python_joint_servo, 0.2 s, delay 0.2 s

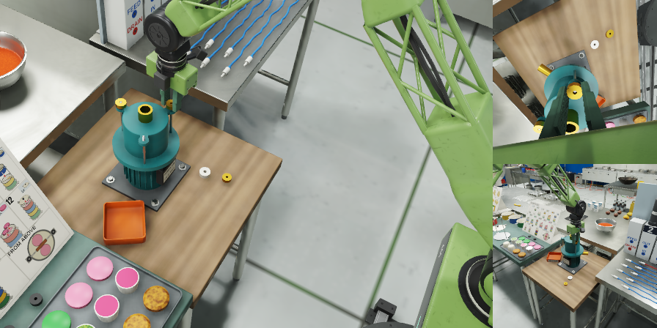R joints 4 42 98 0 40 -88, 886 -57 236, -1 0 -100, -99 12 1, 23. Torso joints 681. Base. Camera 417 723 1190, 19 -59 -78, -88 -45 12
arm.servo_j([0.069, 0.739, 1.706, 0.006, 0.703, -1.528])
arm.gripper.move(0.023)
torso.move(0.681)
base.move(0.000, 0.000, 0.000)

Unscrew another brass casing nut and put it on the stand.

arm.servo_j([0.069, 0.733, 1.703, 0.001, 0.711, -1.777])
arm.gripper.move(0.000)
